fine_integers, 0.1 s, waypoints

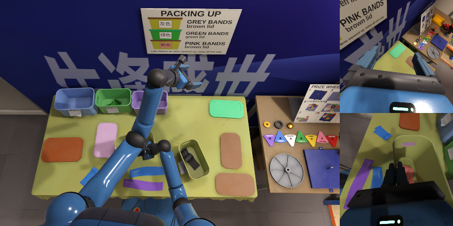R 408 148 922, -17 75 -64, 88 41 24, 10. L 717 -103 1363, 54 -58 -61, -73 -68 0, 94. Base. Camera 166 -103 2247, 37 7 -93, 18 -98 0
40829,14766,92229,-11866,-21046,-8413,984,71691,-10341,136268,23331,-10143,11406,9400,0,0,0

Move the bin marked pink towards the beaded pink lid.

40952,14811,89871,-11893,-21010,-8434,628,71664,-10330,136284,23447,-10188,11230,9400,14,24,0
